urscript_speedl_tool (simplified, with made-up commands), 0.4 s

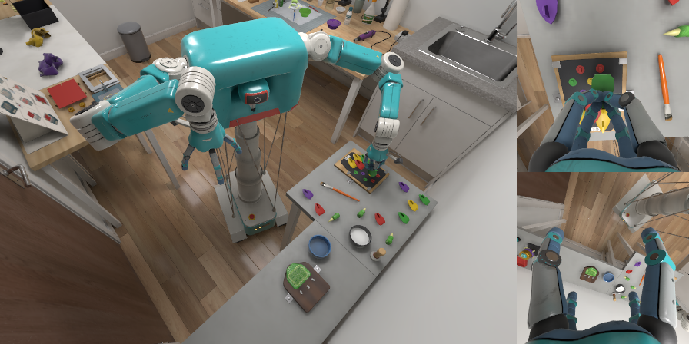R -116 527 390, 0 100 0, 93 0 37, 126, tips 0 -73 123, 72 0 123, 0 72 123, -72 0 123. L 490 877 605, 9 99 -13, -12 -12 -99, 2, tips 0 6 123, 6 0 122, 0 -9 124, -9 0 124. Base. Camera 965, 1 83 55, 100 -1 0

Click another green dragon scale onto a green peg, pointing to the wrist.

right: speedl(in_tool([0.000, 0.000, 0.000, 0.00, 0.00, 0.00]), a=5)
right: rq_move(0)
right: set_thumb([0.000, 0.000, 0.000])
right: set_index([0.000, 0.000, 0.000])
right: set_middle([0.000, 0.000, 0.000])
right: set_ring([0.000, 0.000, 0.000])
left: speedl(in_tool([-0.124, -0.071, 0.017, 0.02, 0.00, -0.11]), a=5)
left: rq_move(255)
left: set_thumb([0.000, 0.000, 0.000])
left: set_index([0.000, 0.000, 0.000])
left: set_middle([0.000, 0.000, 0.000])
left: set_ring([0.000, 0.000, 0.000])
set_base([0.000, 0.000, 0.000])
